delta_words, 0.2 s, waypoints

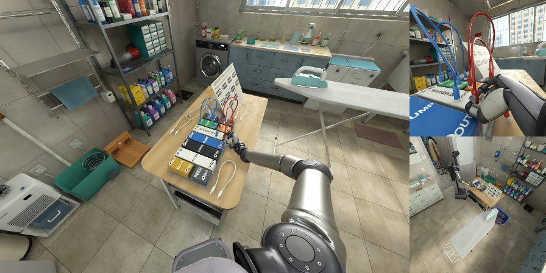R 113 621 555, -73 48 48, 39 -28 88, 1, tips 21 31 90, 15 50 92, 6 38 53, -8 36 47. Base. Head -18 48. Camera 1464, 0 74 67, 100 0 0

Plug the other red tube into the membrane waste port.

R left 1 down 3 near 2 tipaway 0 close 1t497522483i506475481m500500500r500500500 B500500500 E499500
